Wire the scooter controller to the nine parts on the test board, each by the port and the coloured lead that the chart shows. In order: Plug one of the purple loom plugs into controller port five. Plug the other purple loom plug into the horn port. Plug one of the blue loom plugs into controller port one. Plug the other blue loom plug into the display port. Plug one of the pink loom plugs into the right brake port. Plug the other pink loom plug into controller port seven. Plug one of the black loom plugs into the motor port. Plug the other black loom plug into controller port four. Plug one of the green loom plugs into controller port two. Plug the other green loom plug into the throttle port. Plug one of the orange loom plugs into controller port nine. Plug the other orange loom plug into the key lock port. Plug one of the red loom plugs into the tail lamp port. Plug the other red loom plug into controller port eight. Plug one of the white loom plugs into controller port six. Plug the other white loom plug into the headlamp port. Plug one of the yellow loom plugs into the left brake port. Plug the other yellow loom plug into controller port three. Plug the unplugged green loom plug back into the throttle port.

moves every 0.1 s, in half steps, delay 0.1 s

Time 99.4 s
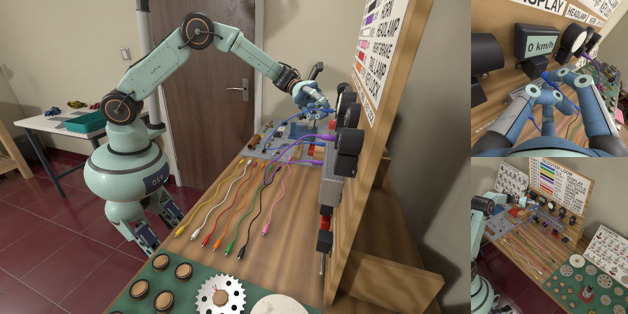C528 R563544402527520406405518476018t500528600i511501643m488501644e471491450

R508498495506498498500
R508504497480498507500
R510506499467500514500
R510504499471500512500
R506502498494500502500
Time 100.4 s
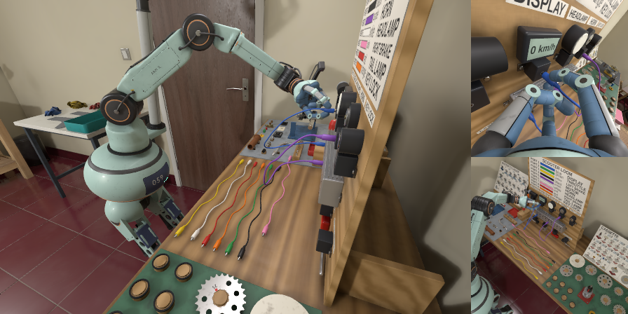C528 R564543402527519406404517476018t500528600i511502644m489504644e471492450

Ri501502498m500501498
Rt500500501i508505499m492505499
Ri508505499m492505499
Rt500500502i508505498m491504498
Ri506505501m495503501
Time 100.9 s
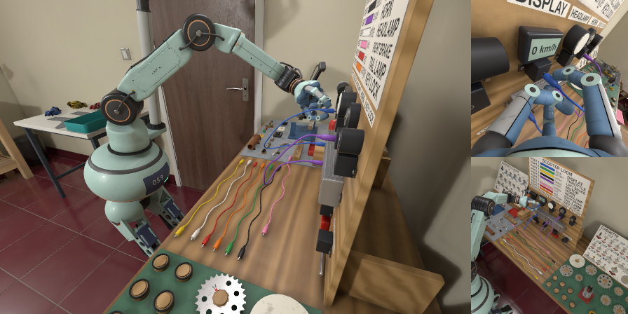C528 R565544401527519406404517476028t500528601i518506642m483508643e471492450

Ri500503503m500502503
Ri496501503m504500503
Ri495500503m504500503
Ri497500502
hold
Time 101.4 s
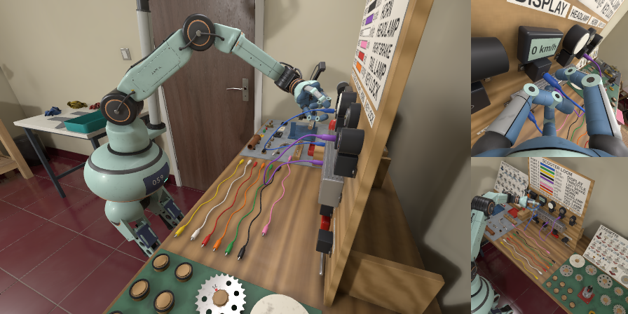C528 R565544401527519406404517476030t500528602i517509645m482510646e471492450

hold
hold
hold
R488498507500488498500
R477496516500478496500
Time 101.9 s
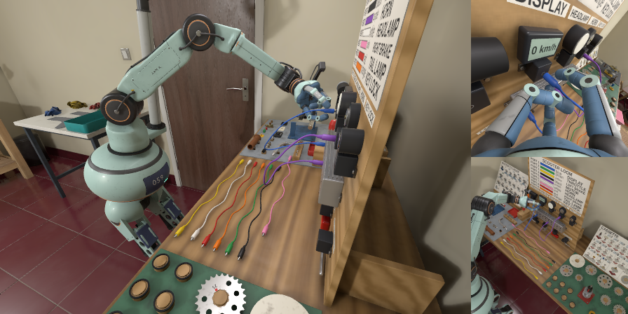C528 R565544401528518406405517475029t500528602i517509646m483510646e471492450

R481496511500484498500
R492500505
R502502500
hold
Ri492495500m508495500
